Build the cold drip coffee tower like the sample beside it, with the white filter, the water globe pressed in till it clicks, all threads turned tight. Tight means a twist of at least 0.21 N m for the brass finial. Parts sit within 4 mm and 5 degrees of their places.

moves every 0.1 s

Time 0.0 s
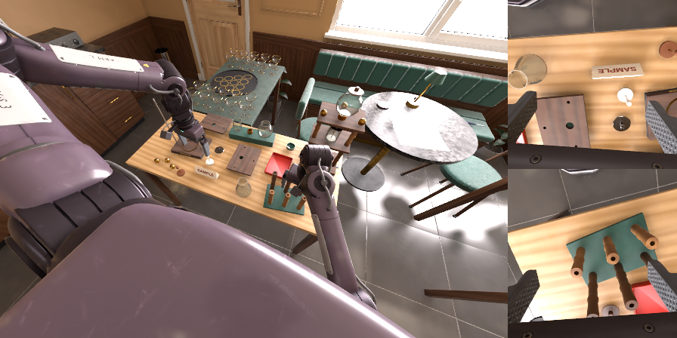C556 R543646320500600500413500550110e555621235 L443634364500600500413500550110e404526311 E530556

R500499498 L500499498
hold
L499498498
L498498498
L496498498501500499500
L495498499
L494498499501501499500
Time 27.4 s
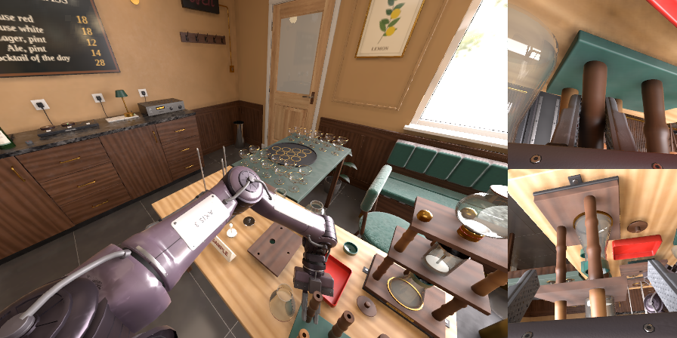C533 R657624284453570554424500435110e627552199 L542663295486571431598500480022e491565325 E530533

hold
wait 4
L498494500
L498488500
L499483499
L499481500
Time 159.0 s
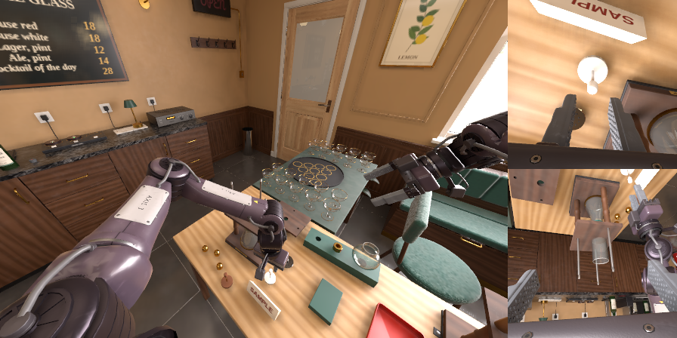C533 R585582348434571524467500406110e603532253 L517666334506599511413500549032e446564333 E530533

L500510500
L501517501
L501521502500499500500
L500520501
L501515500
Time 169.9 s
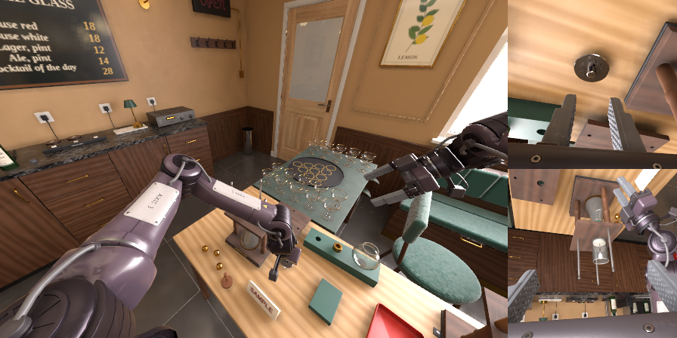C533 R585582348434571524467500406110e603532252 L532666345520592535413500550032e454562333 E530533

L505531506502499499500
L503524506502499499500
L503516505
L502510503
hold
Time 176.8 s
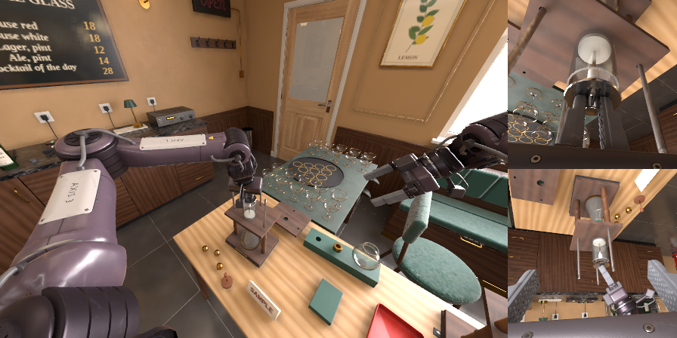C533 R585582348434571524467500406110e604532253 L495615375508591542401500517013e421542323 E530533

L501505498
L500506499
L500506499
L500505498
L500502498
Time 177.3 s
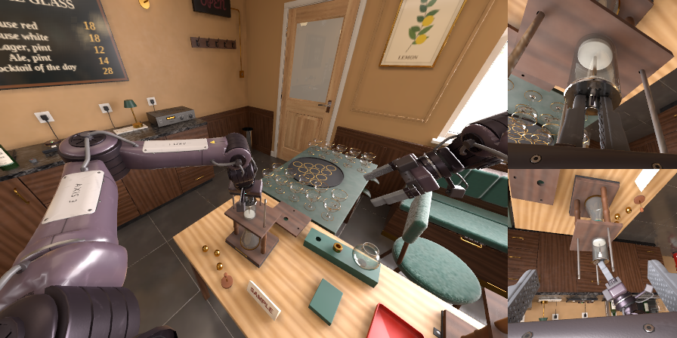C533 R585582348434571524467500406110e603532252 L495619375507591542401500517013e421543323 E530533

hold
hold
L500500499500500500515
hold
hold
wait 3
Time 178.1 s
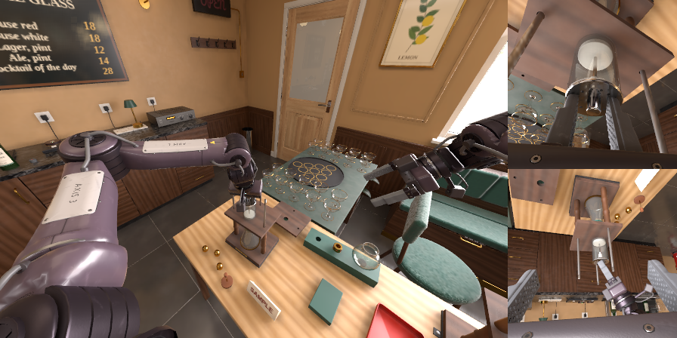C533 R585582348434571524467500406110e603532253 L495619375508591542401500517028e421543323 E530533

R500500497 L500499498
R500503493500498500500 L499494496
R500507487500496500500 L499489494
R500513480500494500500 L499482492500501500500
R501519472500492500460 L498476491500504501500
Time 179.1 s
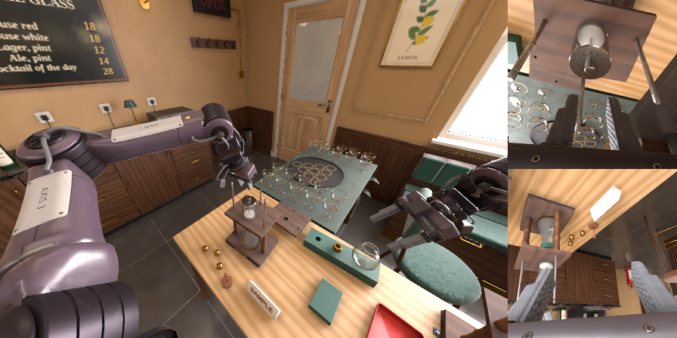C533 R586602322431572503496501400070e614534241 L492599374522592532417500556028e413539317 E530533

R502532457499486499472 L493472509498533502500e504489499
R502532457500486500500 L495476507499528502500e509484500
R503532456500486500500 L496481505499523502500e512483501
R503532455500485499500e503508500 L497486503500516502500
R503531456500485499500e505514501 L497491501500509501500
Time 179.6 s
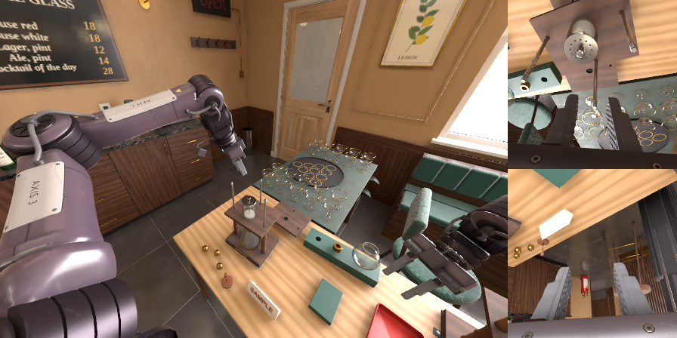C533 R588620298433573484524500403042e617535236 L489587378531594516453500588028e415532316 E530533

R502532457500486499500e506517500 L498495500500504500500
R503532458500486499500e506517499
R503532456500485499500e505514498
R503532456500485500500
R504532458500486500500e503513500
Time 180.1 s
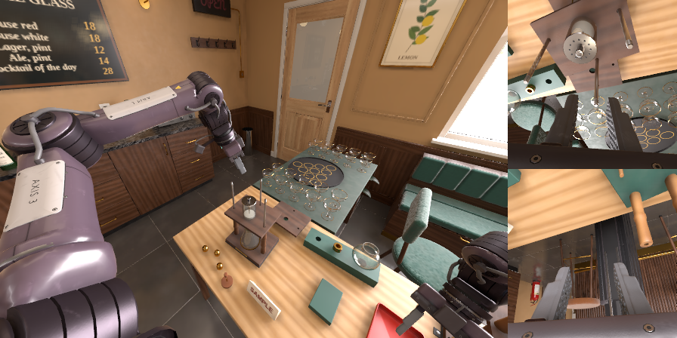C533 R590638274441573466550500413042e621543233 L489586379531594515456501590028e415532316 E530533

R504532458500487500500e504515498
R505532458500487500500e503513499
R506532458500487500500e504517497
R508532459499488500500e504519498
R509531461499490501500e503520498
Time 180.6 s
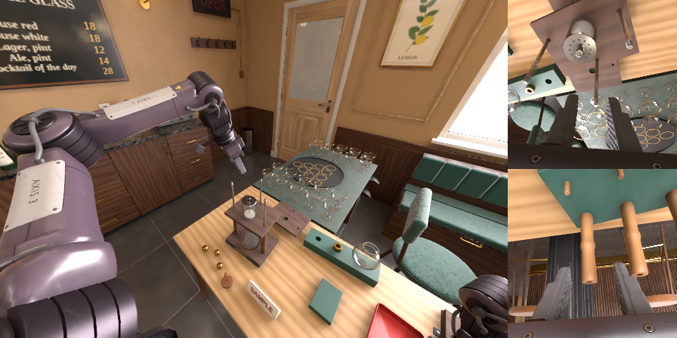C533 R594657252451573452569500428042e623552230 L489586379531594515456500590028e416532316 E530533

R507528465499492501500e502520497
R505525469499493501500e501517499
R501521475499495501500e500517498
R498517482e502517496
R496512487500499500500e501512496
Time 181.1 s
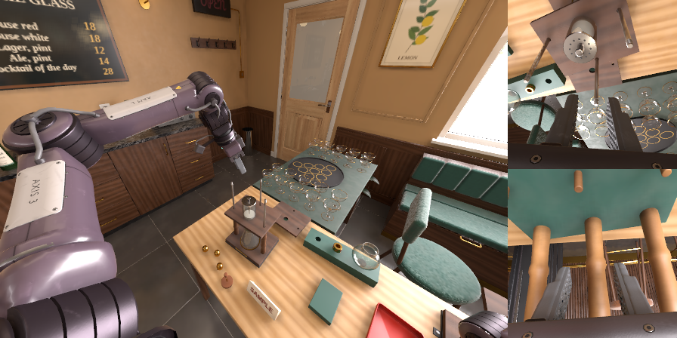C533 R596669237454570446577500436042e625562227 L489586379531594515456500590028e416532316 E530533

R496508492
R497503496
hold
hold
hold
R500500499
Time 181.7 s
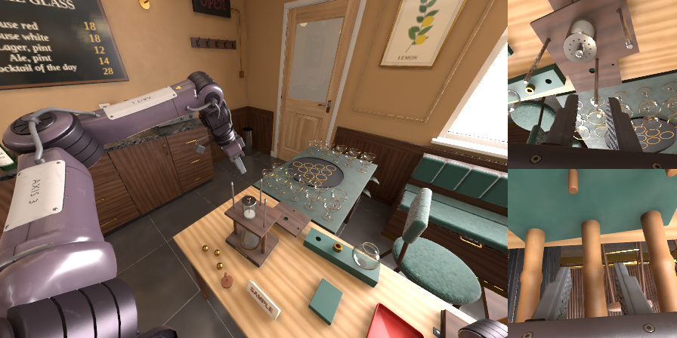C533 R595672235455571445577500437042e625563226 L489586379531594515456500590028e416532316 E530533

R499502498
R497505496
R494509493500500499500
R492513489e500513494
R492513488e501517494
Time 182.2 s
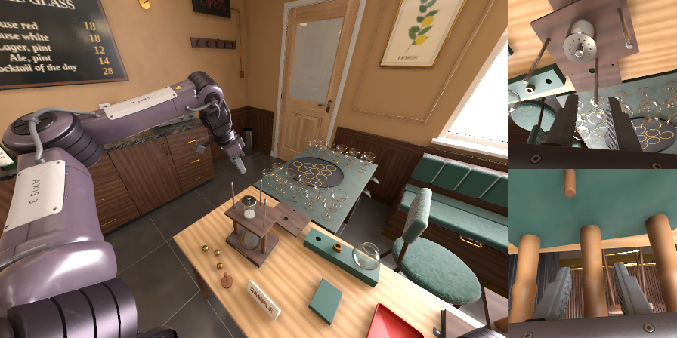C533 R592677231455571445577500437042e625566225 L489586379531594515456500590028e416532316 E530533

R493511490e499510496
R494508493e499507500
R495506495e499506499
R497504496e500507499
hold
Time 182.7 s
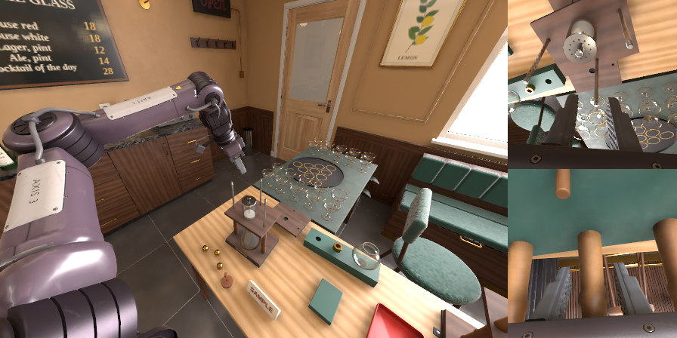C533 R590681228455571445577500437042e625571223 L489586379531594515456500590028e416532316 E530533

hold
hold
R500500499500500500460
R500500499500500500460
R499500499500500500460
R499499499500500500463
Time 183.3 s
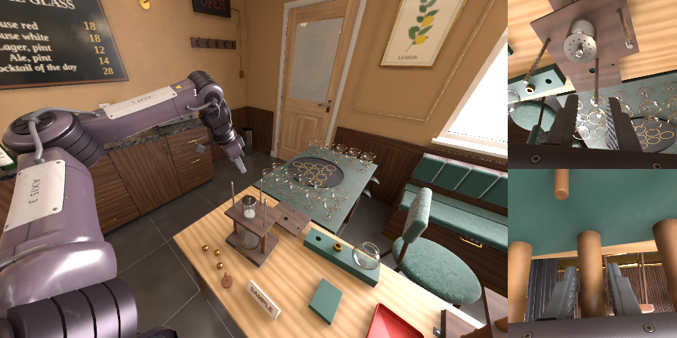C533 R590681228455571445577500437024e625571223 L489585379531594515456500590028e416532316 E530533

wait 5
R500500499
hold
hold
hold
hold
R501499499
R501499500
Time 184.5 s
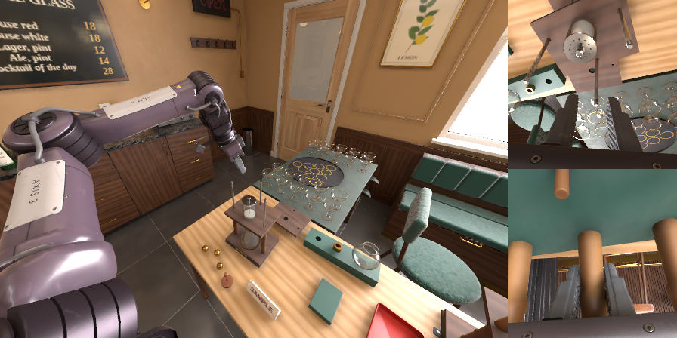C533 R590681228455571445577500437023e625571223 L489585379531594515456500590028e416532316 E530533

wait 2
R501500499
hold
R501497499
R501491499
R500486499
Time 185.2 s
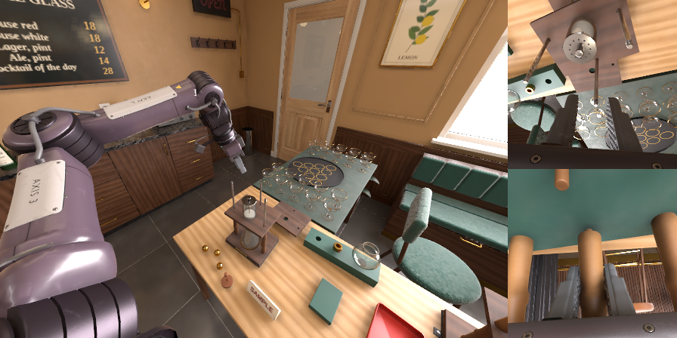C533 R590678228455571445577500437023e626570222 L489585379531594515456500590028e416532316 E530533

R500483499
R501479501
R501474506500502500500
R501470514500505500500
R502467525500508501500
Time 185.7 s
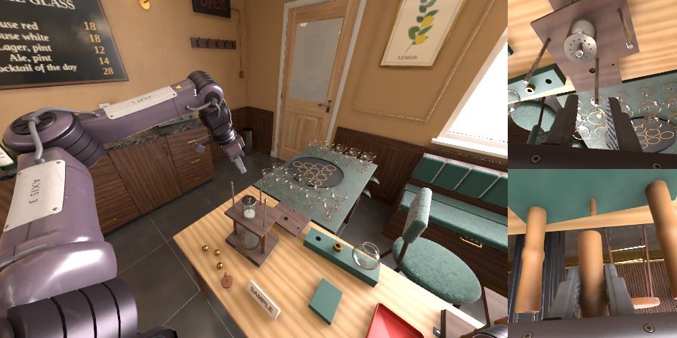C533 R591664234453571448574500432023e627563217 L489585379531594515456500590028e416532317 E530533

R500466535500510501500e499486508
R495467540500512500500e497480514
R487470542500513500500e497484514
R480471541500512500500e497487513
R475473540500512500500e496489513
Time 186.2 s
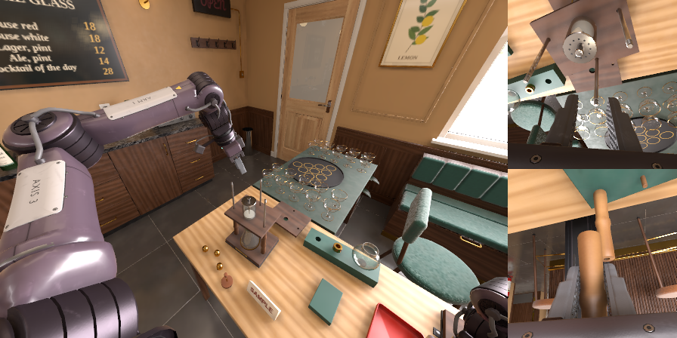C533 R586649254443571459558500419023e626555221 L489586379531594515456500590028e416532316 E530533

R472474539500512501500e497493511
R471475538500512501500
R470475538500512500500
R470476538500512500500
R472476539500512500500
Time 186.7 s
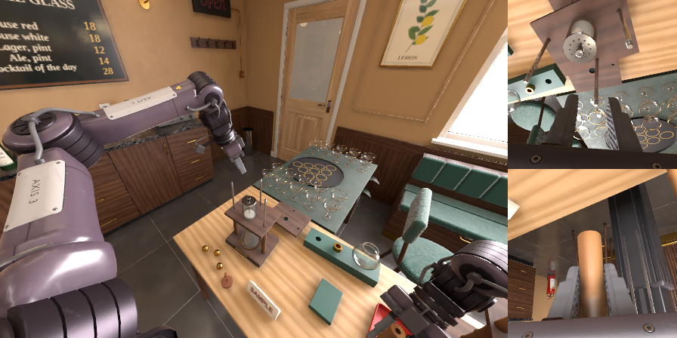C533 R568634278435571474536499407023e625553226 L489586379531594515456500590028e416532316 E530533

R472475540501512500500
R472475540501513500500
R472476539500513501500
R473476539500513501500
R473476539501512500500
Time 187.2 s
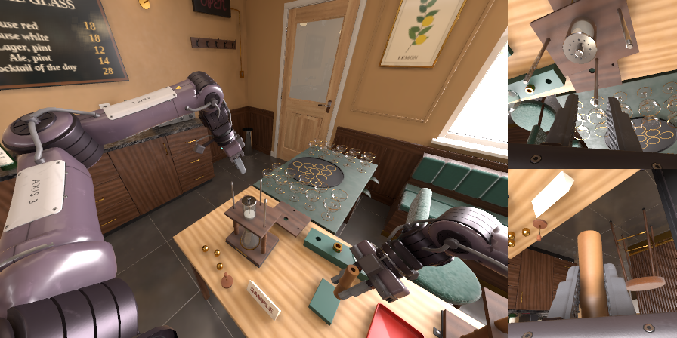C533 R552620301430571490513500401023e622555233 L489586379531594515456500590028e416532316 E530533

R472475539501512500500
R472475539500512500500
R472476538500512500500
R472476539501512500500
R472476539501512500500
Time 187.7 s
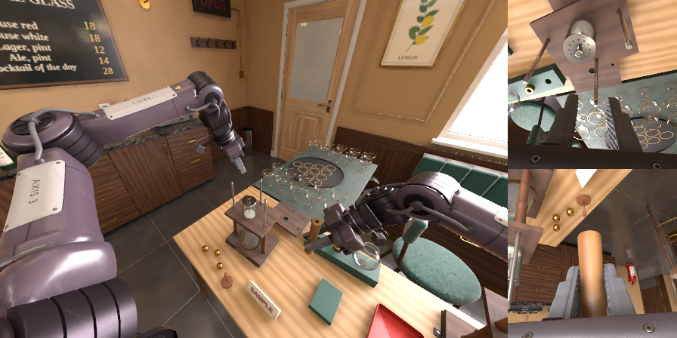C533 R535607324430571507490500400023e615555246 L489586379531594515456500590028e416532316 E530533

R472477539500513500500
R473477539500513500500
R473476539501512500500e475489526
R473476539501512500500e473487525
R474478538501512500500
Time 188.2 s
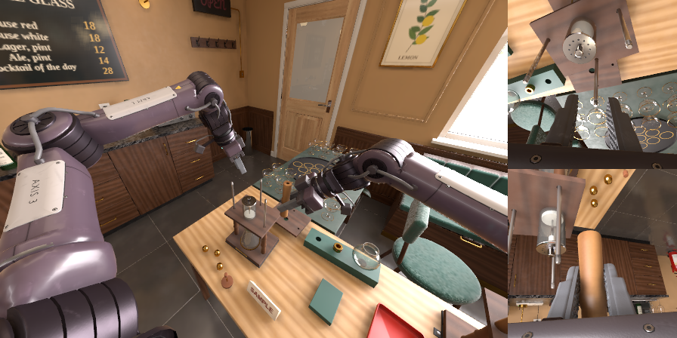C533 R519594346433571523467500406023e602551260 L489586379531594515456500590028e416532316 E530533

R475480535501511500500
R478484531501510500500
R482490525500509500500
R487498519500507500500
R492506512501504500500
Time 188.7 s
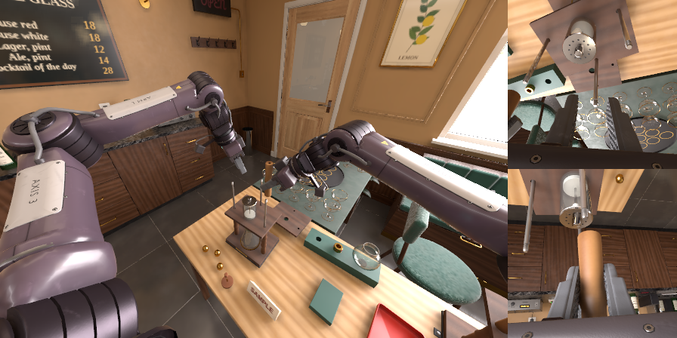C533 R509590361438571533452500412023e587547270 L489586379531594515456500590028e416532316 E530533

R496511505501502500500
R499512501
R501508498
R501503498
hold
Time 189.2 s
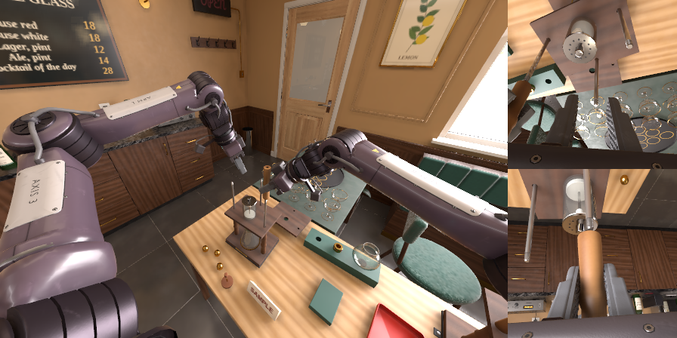C533 R508594363439571534451500413023e585550271 L489586379531594515456500590028e416532316 E530533

hold
hold
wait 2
R501498497
hold
R501499497
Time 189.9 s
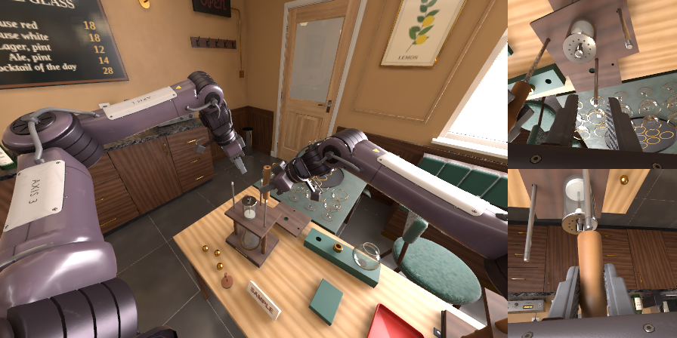C533 R508594362439571534451500413023e586550271 L489586379531594515456500590028e416532316 E530533

hold
hold
R500501498
R500502498
R500503498
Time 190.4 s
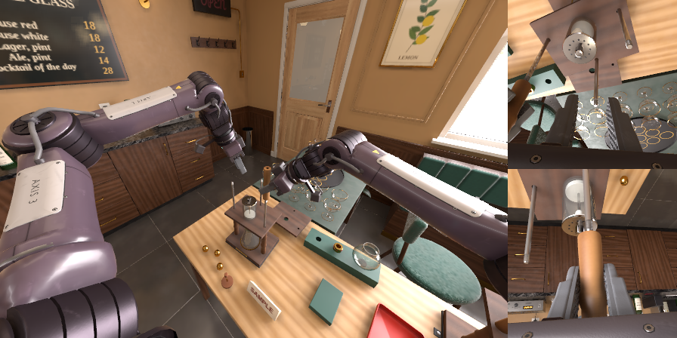C533 R508595362439571534451500413023e586550271 L489586379531594515456500590028e416532316 E530533

R500504498
R501505498
R501506497
R501506497
R500506498
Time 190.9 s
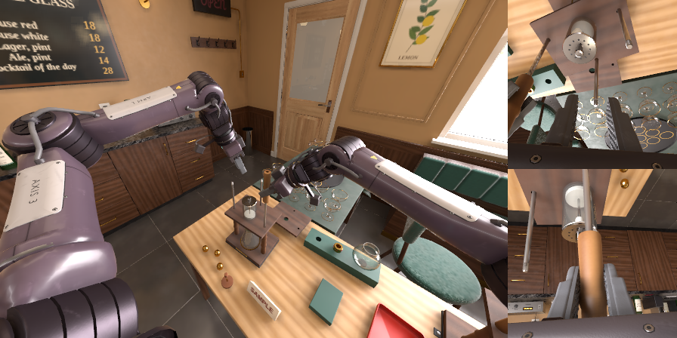C533 R508598362438571534451500413023e586552271 L489586379531594515456500590028e416532316 E530533

R500506498
R500505498
hold
hold
hold
R500504498
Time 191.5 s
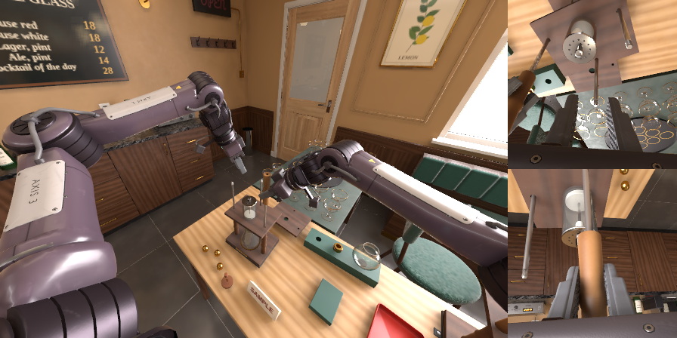C533 R508600362439571534451500413023e586553271 L489586379531594515456500590028e416532316 E530533

R500510498
R501518498
R501525498
R501530498e497514500
R500532498e497513502
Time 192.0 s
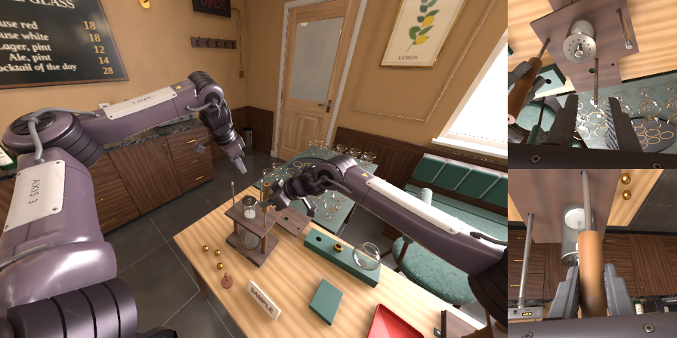C533 R508610362439571534451500413023e586559271 L489586379531594515456500590028e416532316 E530533

R500533497
R500532498
R501528498
R501522498
R501516498
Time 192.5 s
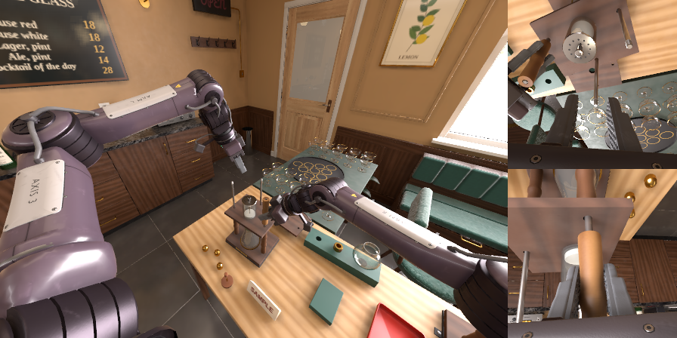C533 R508628362439571534451500413023e585567271 L489585379531594515456500590028e416531316 E530533

R500512498
R501508498
R501506498
R500503498
R500500498
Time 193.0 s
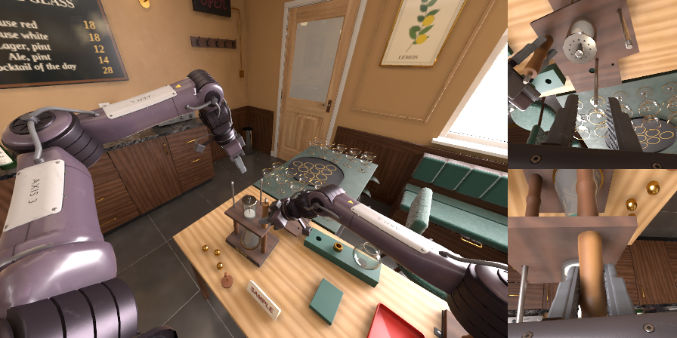C533 R508633362439571535451500413023e585569271 L489585379531594515456500590028e416531316 E530533

hold
hold
R500500498500500500517
hold
hold
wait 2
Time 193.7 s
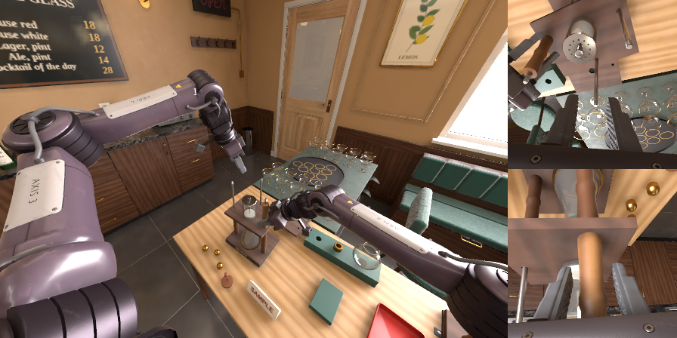C533 R508633362439571534451500413040e585569271 L489585379531594515456500590028e416531316 E530533

hold
hold
hold
Re496495503
Re497487502
Re497483502
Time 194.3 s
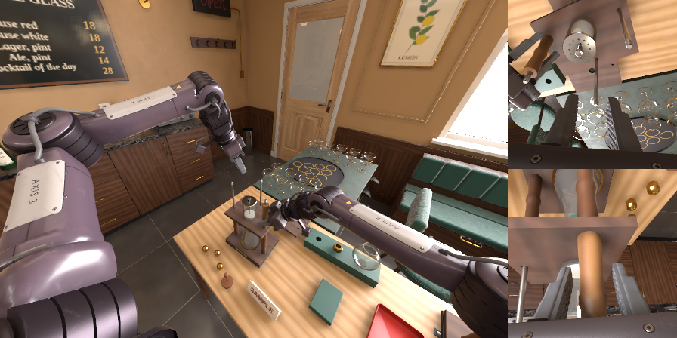C533 R508634362438571534451500413040e585567271 L489586379531594515456500590028e416532316 E530533

Re496483503
Re495483504
Re494483505
Re494487504
hold
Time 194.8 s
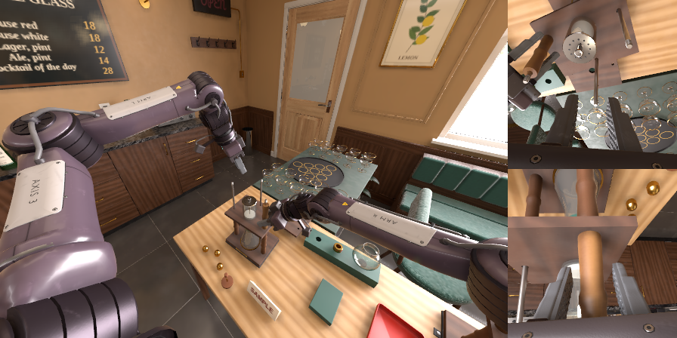C533 R508634362439571535451500413040e583558272 L489586379531594515456500590028e416532316 E530533

hold
hold
hold
R501499498 L501499497
R504495496 L503502493501502500500
R509490494500501501500 L506505488501503500500
